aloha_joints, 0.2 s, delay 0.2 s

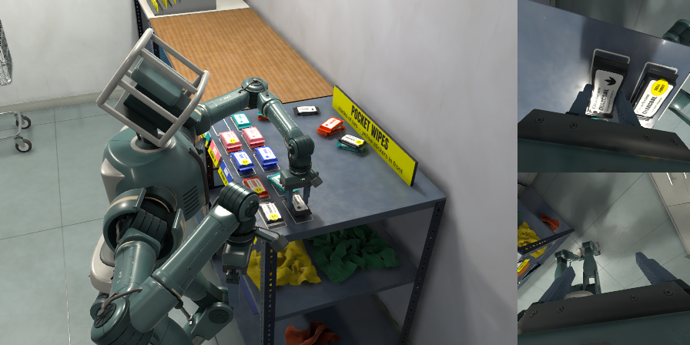R joints 145 80 -107 126 -59 114 -124, 278 -333 250, -1 0 -100, -9 -100 0, 110. L joints 93 52 -100 114 -91 82 -5, 412 205 29, 0 0 -100, -92 -39 1, 43. Torso joints 346. Base. Camera 355 -1083 1065, -4 81 -58, 100 6 1
[1.625, 0.902, -1.747, 1.992, -1.590, 1.436, -0.083, 0.39, 2.525, 1.399, -1.865, 2.194, -1.030, 1.995, -2.157, 1.00, 0.346, 0.000, 0.000, 0.000]

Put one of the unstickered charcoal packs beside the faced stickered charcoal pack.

[1.596, 0.895, -1.760, 1.983, -1.620, 1.412, -0.079, 0.39, 2.525, 1.399, -1.865, 2.194, -1.030, 1.995, -2.157, 1.00, 0.346, 0.000, 0.000, 0.000]
